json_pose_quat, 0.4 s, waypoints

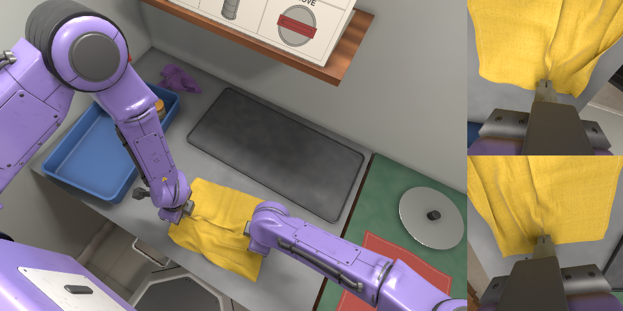R 383 -91 17, 0 0 -100, 97 24 0, 2. L 327 133 18, 0 0 -100, -97 -25 0, 2. Base. Camera 219 -79 798, 40 22 -89, 55 -84 4
{"right": {"position": [0.383, -0.091, 0.017], "rotation": [0.001, 0.616, 0.788, 0.002], "gripper": 0.002}, "left": {"position": [0.327, 0.133, 0.018], "rotation": [0.001, -0.790, 0.614, -0.001], "gripper": 0.002}, "base": [0.000, 0.000, 0.000]}

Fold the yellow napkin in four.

{"right": {"position": [0.381, -0.090, 0.067], "rotation": [-0.002, 0.619, 0.785, 0.004], "gripper": 0.000}, "left": {"position": [0.327, 0.137, 0.067], "rotation": [0.001, -0.787, 0.617, -0.001], "gripper": 0.000}}
